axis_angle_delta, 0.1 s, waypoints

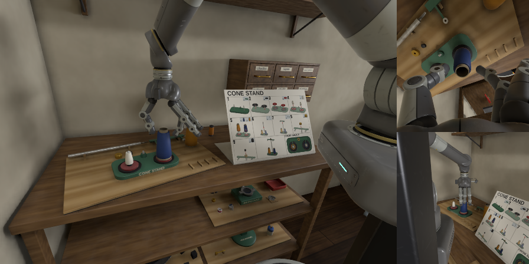R 623 -114 920, 0 0 -100, -99 -16 0, 61, tips 0 -43 176, 30 123 158, 0 41 178, -30 123 159. Base. Camera 347 447 1170, 24 -89 -38, -96 -28 5

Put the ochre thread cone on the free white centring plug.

position: -0.5 -1.6 3.0; rotation: -0.59 -0.80 -0.11 0.3; gripper: 5.5; thumb: 0.0 0.4 -0.1; index: 0.0 0.0 -0.1; middle: 0.0 -0.6 -0.1; ring: 0.0 0.0 -0.1
base: 0.0 0.0 0.0
